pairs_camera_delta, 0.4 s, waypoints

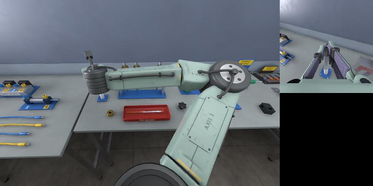R -232 -120 544, -42 -33 84, 89 -32 32, 10. Camera 510, 0 -72 -69

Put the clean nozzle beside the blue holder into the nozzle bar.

position x=+6 y=-52 z=-54 rotation rx=-0.3 ry=+0.4 rz=+1.0 grip=-10
